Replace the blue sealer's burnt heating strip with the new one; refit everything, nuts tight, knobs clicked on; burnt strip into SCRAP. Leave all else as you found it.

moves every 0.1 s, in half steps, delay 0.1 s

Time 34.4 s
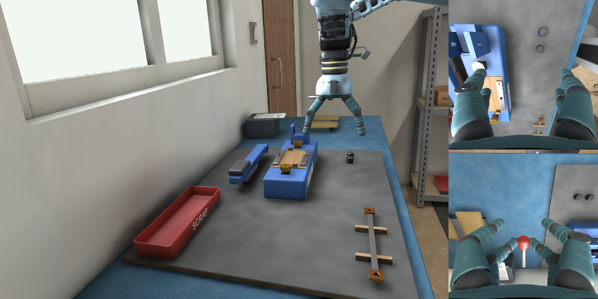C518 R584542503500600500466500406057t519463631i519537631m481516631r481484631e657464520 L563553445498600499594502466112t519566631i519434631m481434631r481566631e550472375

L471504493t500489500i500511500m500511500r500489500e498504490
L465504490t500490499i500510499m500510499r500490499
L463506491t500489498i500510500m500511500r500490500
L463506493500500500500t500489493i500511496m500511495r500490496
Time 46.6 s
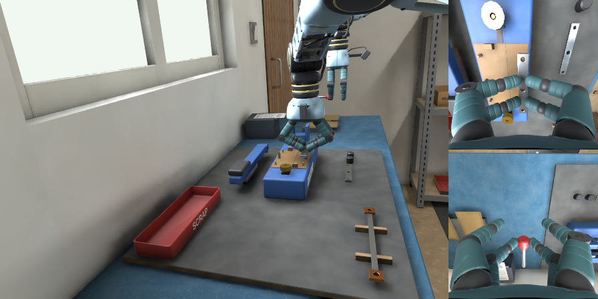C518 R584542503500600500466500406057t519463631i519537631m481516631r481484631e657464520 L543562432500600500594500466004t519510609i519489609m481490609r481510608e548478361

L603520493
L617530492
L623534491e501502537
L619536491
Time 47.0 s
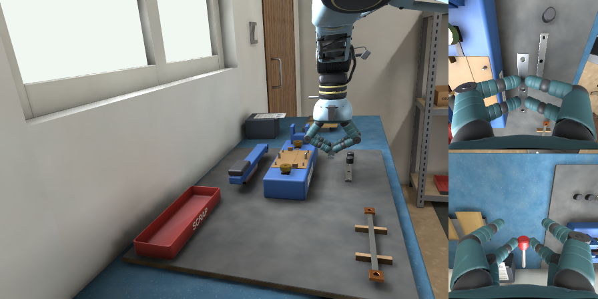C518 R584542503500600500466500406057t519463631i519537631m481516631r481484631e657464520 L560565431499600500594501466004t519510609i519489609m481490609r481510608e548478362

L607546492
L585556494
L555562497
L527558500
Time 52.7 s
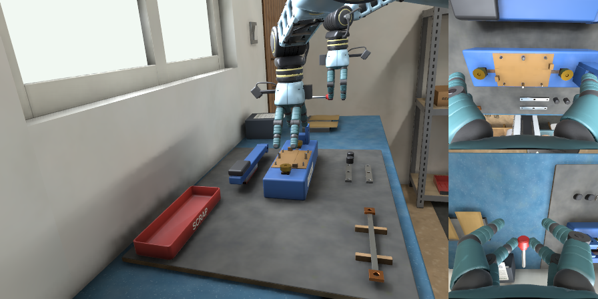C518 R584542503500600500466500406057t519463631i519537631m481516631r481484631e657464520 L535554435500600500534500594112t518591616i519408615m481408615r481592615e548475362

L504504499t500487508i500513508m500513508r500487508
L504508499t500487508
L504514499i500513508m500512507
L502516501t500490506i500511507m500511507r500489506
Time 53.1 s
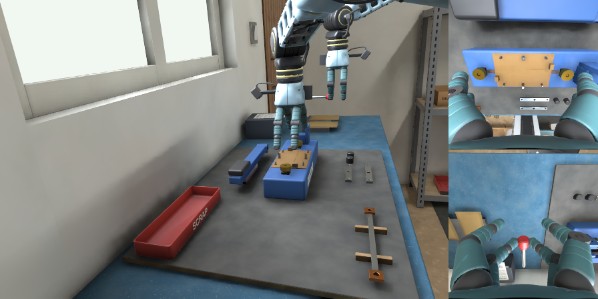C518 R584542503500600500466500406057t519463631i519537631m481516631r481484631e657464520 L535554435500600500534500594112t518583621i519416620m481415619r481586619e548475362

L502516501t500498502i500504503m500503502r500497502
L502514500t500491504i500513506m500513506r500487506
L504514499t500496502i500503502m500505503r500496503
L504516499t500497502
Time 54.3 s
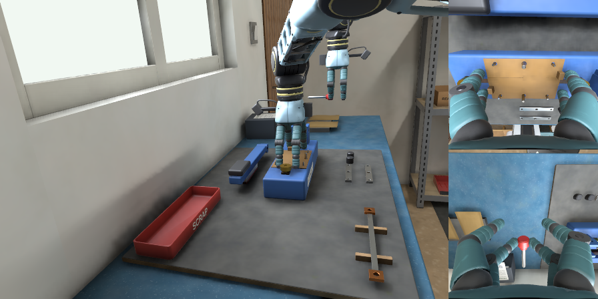C518 R584542503500600500466500406057t519463631i519537631m481516631r481484631e657464520 L535564435500600500534500594112t518572627i519430629m481430628r481570628e547479364

L504500499
hold
L504500501
L505500503
hold
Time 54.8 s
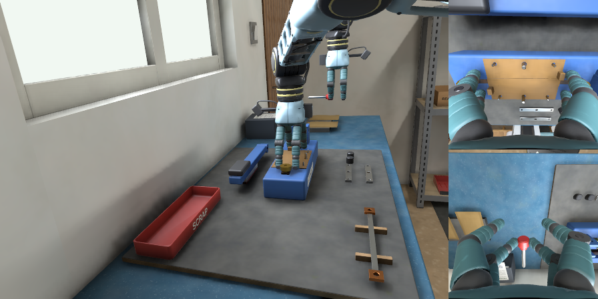C518 R584542503500600500466500406057t519463631i519537631m481516631r481484631e657464520 L535564435500600500534500594112t518573627i519427627m481427627r481573627e547479364

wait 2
Lt500498501m500501501
Lt500495503m500509503
Lm500511504
hold
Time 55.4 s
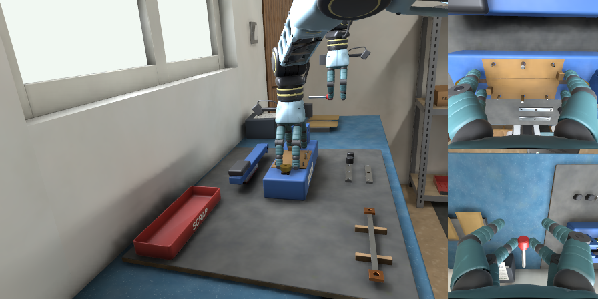C518 R584542503500600500466500406057t519463631i519537631m481516631r481484631e657464520 L535564435500600500534500594112t518570629i519427627m481430628r481573627e547479365

Lt500497502m500512504
Lt500495503m500512504
Lt500493504
Lt500491504
Lt501490504
hold
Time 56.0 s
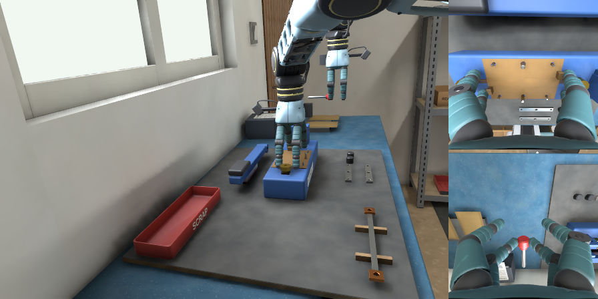C518 R584542503500600500466500406057t519463631i519537631m481516631r481484631e657464520 L535564435500600500534499594112t519569630i519427627m481432629r481573627e547479364

hold
L502502500498502500500
L502500500498504500500
L502494500498504500500
L502488500
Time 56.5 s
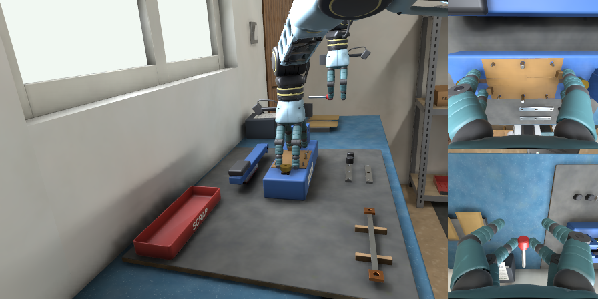C518 R584542503500600500466500406057t519463631i519537631m481516631r481484631e657464520 L535564435500600500536500593112t520568631i519427627m481431629r481573627e547479364

L502478500e502490508
L504468501
L504462501
L504460501
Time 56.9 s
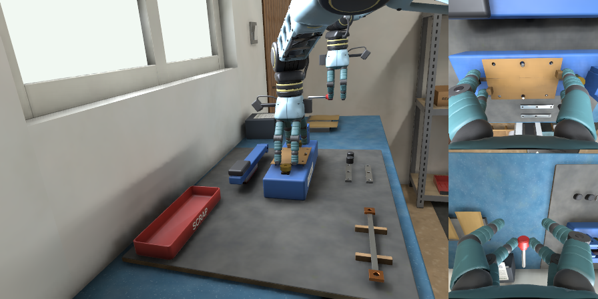C518 R584542503500600500466500406057t519463631i519537631m481516631r481484631e657464520 L535561435500600500536500593112t520568631i519427627m481431629r481573627e548477364

L504462499
L503466497
L501474494
L499482488
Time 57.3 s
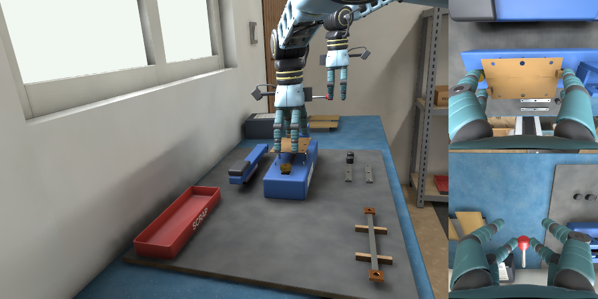C518 R584542503500600500466500406057t519463631i519537631m481516631r481484631e657464520 L535554435500600500536500593112t520568631i519427627m481431629r481573627e548475363

L494492477
L491498461
L484502444
L479504429
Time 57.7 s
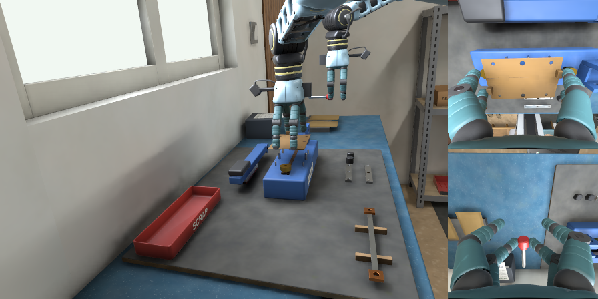C518 R584542503500600500466500406057t519463631i519537631m481516631r481484631e657464520 L534552431500600500536500593112t520568631i519427627m481431629r481573627e549474359

L472506412
L469506398
L464506385
L461508376
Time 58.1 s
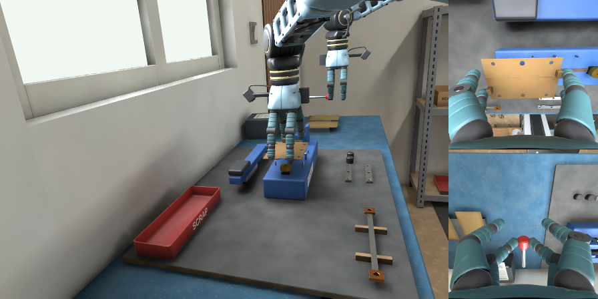C518 R584542503500600500466500406057t519463631i519537631m481516631r481484631e657464520 L529553417500600500536500593112t520568631i519427627m481431629r481573627e550476346

L461508376e532544410
L463508383e534546420
L466508395
L471510408
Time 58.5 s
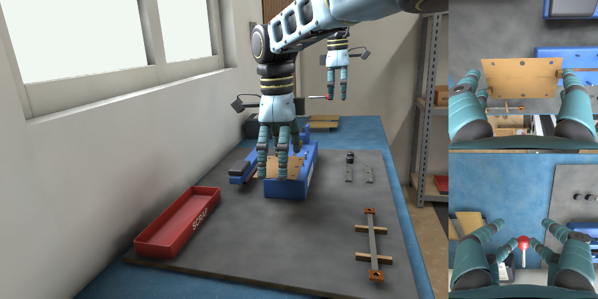C518 R584542503500600500466500406057t519463631i519537631m481516631r481484631e657464520 L522554396500600501536499593112t520568631i519427627m481431629r481573627e556483328

L478516427
L484526442
L488544460
L494560475
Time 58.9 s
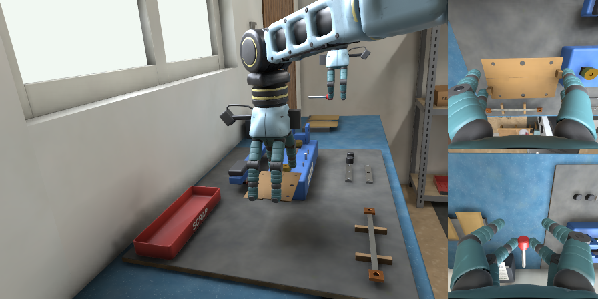C518 R584542503500600500466500406057t519463631i519537631m481516631r481484631e657464520 L517557382500600500536500593112t520568631i519427627m481431629r481573627e562488320

L499582486
L502590493
L503576497
L504550499
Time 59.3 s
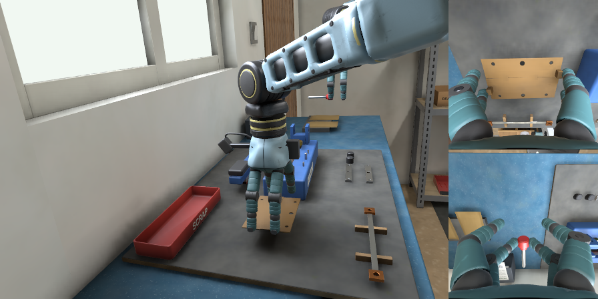C518 R584542503500600500466500406057t519463631i519537631m481516631r481484631e657464520 L516570379501600500536500593112t520568631i519427627m481431629r481573627e561491320

L504524501
hold
hold
hold
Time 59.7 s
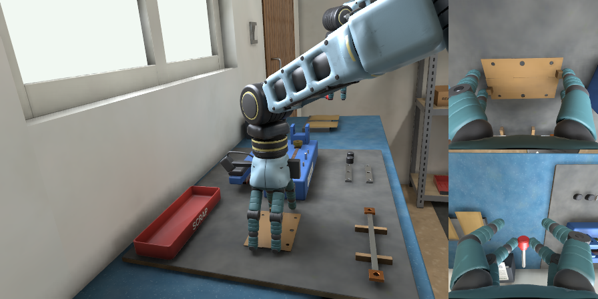C518 R584542503500600500466500406057t519463631i519537631m481516631r481484631e657464520 L516576379500600500536500593112t520568631i519427627m481431629r481573627e560491322

hold
Lt500496502m500506502
Lt500499500m500501500
Lt500502499i500498499m500498500r500502499
Lt500504498i500495497m500496499r500505497
Lt499507496m500492496
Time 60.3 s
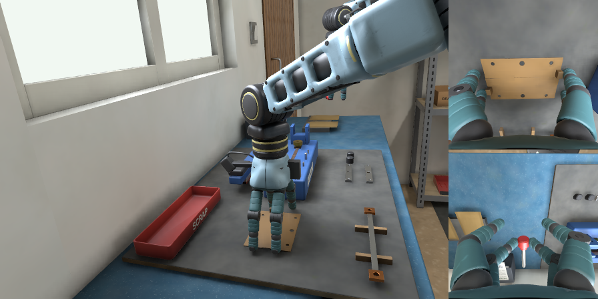C518 R584542503500600500466500406057t519463631i519537631m481516631r481484631e657464520 L516577379500600500536500593112t520569630i519426627m481429628r481574627e560492322

Li500499499m500495497r500501499
Lt499503497i500502501m500498498r500498501
Lt499500499m500501501
Lm500502501
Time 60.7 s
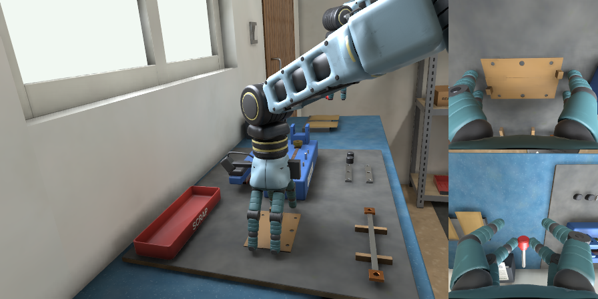C518 R584542503500600500466500406057t519463631i519537631m481516631r481484631e657464520 L516577379500600500536500593112t519575626i519424625m481424625r481576625e560492322

hold
L504494499
L504484499
L506464509
L512438524
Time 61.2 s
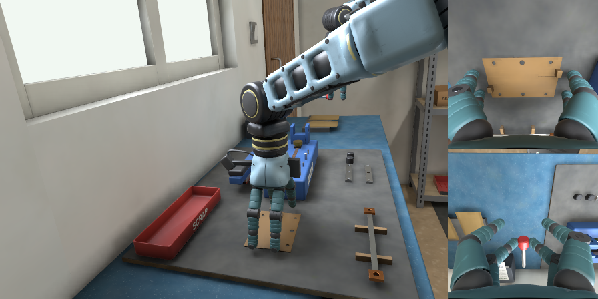C518 R584542503500600500466500406057t519463631i519537631m481516631r481484631e657464520 L516575379500600500536500593112t519574626i519425626m481426626r481575626e560491322

L521416544
L527406561
L529410569500500500500
L529424569
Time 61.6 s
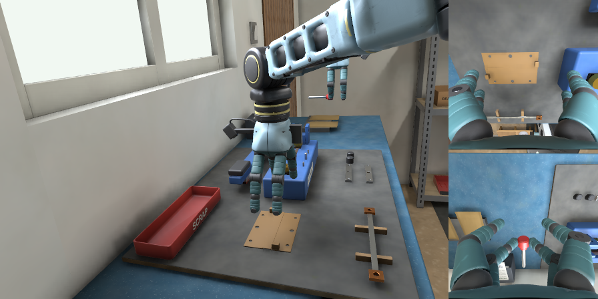C518 R584542503500600500466500406057t519463631i519537631m481516631r481484631e657464520 L518561387500600500536500593112t519574626i519425626m481426626r481575626e560489322

L522448556
L516476533
L507494513
hold
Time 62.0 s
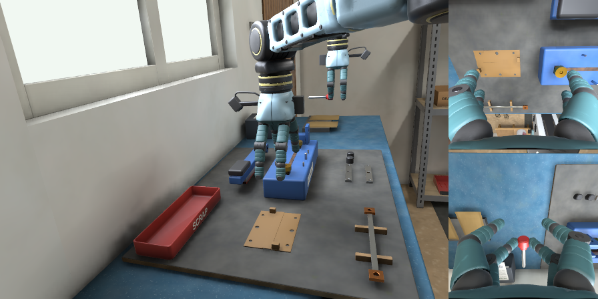C518 R584542504500600500466500406057t519463631i519537631m481516631r481484631e657464520 L521553395500600500536500593112t519574626i519425626m481426626r481575626e557486327

L504502499
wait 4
Lt500498502i500503502m500502502r500497502
Lt500495503i500506503m500505503r500494503
Lt500493504i500508504m500507504r500493504
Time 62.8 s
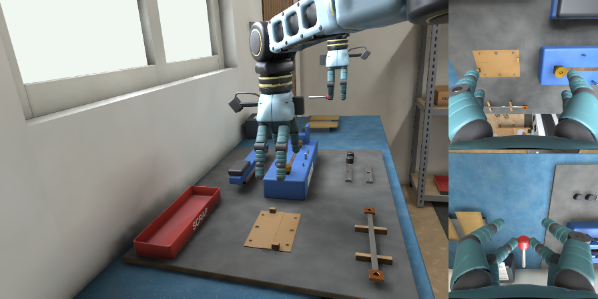C518 R584542503500600500466500406057t519463631i519537631m481516631r481484631e657464520 L521553395500600500536500593112t519574627i519426626m481426626r481574626e557486327

Lt500494503i500507504m500507504r500494504
Lt500496502i500504503
hold
hold
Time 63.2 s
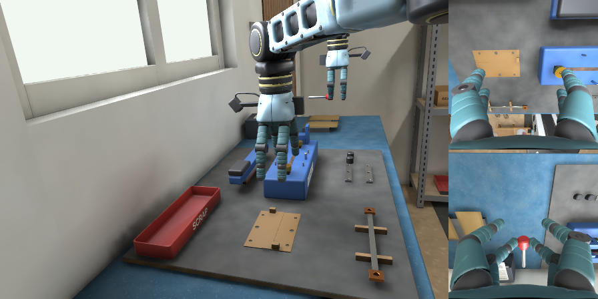C518 R584542503500600500466500406057t519463631i519537631m481516631r481484631e657464520 L521553395500600500536500593112t519567631i519433630m481433631r481567630e557486327

hold
L508502515498512500500t500488500i500512500m500512500r500488500
L513504528498524500500
L518504539498534499500t500489499i500511499m500510499r500489499
L518506541498536499500t500489499i500510499m500510499r500490499
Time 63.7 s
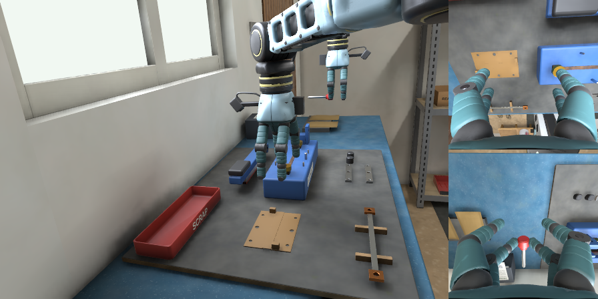C518 R584542503500600500466500406057t519463631i519537631m481516631r481484631e657464520 L522553397500600499542501591099t519557632i519442632m481442632r481558632e556485329

L518506541498536499500t500488498i500511500m500511500r500489500
L516506541498536499500t500487490i500512494m500512495r500488494
L518504541498536499500t500483484i500512489m500512489r500487489
L518506541496536499500t500485484i500517482m500517482r500483482
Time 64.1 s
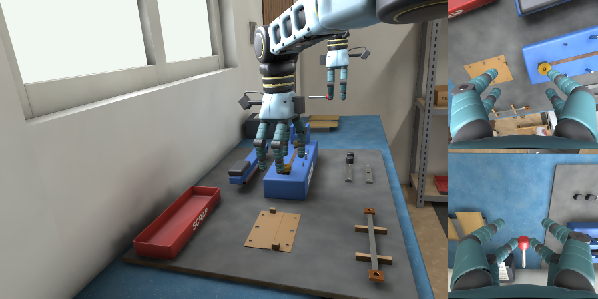C518 R584542503500600500466500406057t519463631i519537631m481516631r481484631e657464520 L524554404501600497560502580072t519542628i519454630m481454631r481546630e553484335

L518506541496536499500t500489488i500514485m500514484r500486485
L518506541498536499500t500492492i500511488m500511488r500489488
L518506541498536499500t500492496i500509493m500508493r500491493
L518506541498536499500t500491498i500508496m500508496r500492496
